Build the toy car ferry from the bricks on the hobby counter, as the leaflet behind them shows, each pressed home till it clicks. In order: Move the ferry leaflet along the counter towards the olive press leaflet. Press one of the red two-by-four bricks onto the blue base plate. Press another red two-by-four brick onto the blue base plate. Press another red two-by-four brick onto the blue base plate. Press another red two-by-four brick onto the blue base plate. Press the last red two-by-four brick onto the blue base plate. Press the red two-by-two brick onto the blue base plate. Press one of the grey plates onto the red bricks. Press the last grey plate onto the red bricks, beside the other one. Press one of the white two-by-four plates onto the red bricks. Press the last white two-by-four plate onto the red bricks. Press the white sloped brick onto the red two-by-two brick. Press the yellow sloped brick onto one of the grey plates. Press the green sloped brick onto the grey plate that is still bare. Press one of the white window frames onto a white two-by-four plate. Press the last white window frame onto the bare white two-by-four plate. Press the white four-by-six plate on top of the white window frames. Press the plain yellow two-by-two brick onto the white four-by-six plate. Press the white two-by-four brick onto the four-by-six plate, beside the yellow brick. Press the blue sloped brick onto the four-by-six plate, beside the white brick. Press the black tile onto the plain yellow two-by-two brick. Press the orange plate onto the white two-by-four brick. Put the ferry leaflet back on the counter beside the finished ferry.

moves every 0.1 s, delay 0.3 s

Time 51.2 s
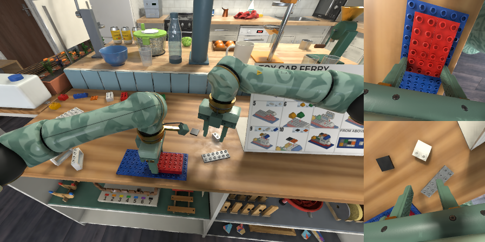C543 R527595331500600500591500458046e595540306 L480606315500600500490500400062e414558286 E489542

L500499500500500500500
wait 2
E502499
E519495
E547486
E576478
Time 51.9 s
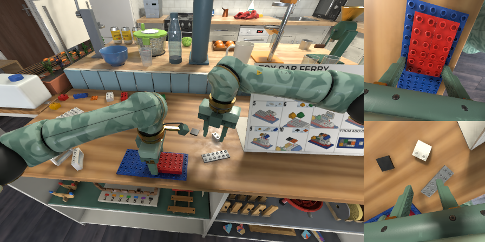C543 R527595331500600500591500458046e595540306 L481606315500600500490500401070e415558286 E490542

E590474
E581477
E554484
hold
hold
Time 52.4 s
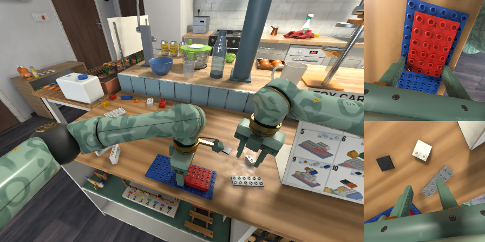C537 R560597315500600500571500429046e615542268 L511608315500600500456500410070e439560311 E509537

hold
hold
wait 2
L499483500
L496466501500500500510e498477504
L482463510500498500500e484476504
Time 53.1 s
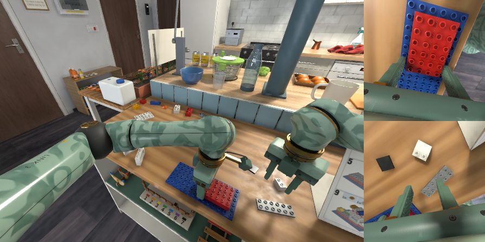C535 R568598309500600500564500423046e618543257 L519609314500600500448500415070e447561316 E515535

L465470519
L453480527500497500500
L448489529499496500500
L446495530499496501500
L445499530500496501500e456504490
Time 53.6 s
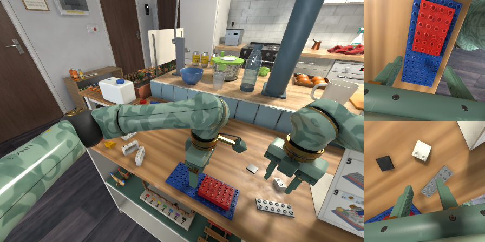C535 R568598309500600500564500423046e618543257 L509594320500600501450501414080e435551318 E515535

L445500531500495501500e459507488
L446500531500495500500
L446500531500495500500
L446501530500495501500
L446501530500495501500
